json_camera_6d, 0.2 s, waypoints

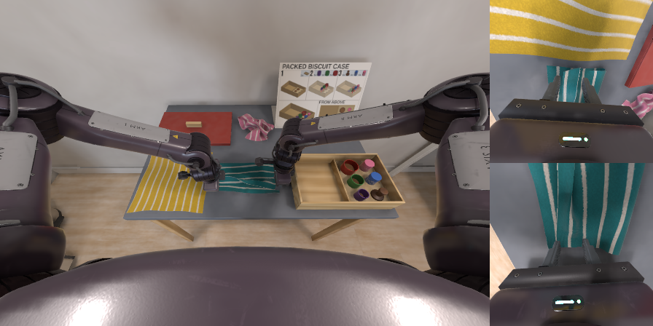R 136 80 685, 0 55 83, -1 -83 55, 42. L -117 66 673, 0 24 97, -1 -97 24, 42. Base. Head 0 56. Camera 629, 0 -56 -83
{"right": {"position": [0.136, 0.080, 0.685], "rotation": [-1.000, 0.009, -0.004, -0.010, -0.835, 0.551], "gripper": 0.042}, "left": {"position": [-0.117, 0.066, 0.673], "rotation": [-1.000, 0.009, -0.004, -0.010, -0.972, 0.236], "gripper": 0.042}, "base": [0.000, 0.000, 0.000], "head": [0.001, 0.978]}

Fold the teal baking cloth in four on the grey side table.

{"right": {"position": [0.136, 0.083, 0.683], "rotation": [-1.000, 0.007, -0.006, -0.009, -0.834, 0.551], "gripper": 0.042}, "left": {"position": [-0.117, 0.065, 0.672], "rotation": [-1.000, 0.009, -0.006, -0.010, -0.972, 0.235], "gripper": 0.042}, "base": [0.000, 0.000, 0.000], "head": [0.000, 0.978]}
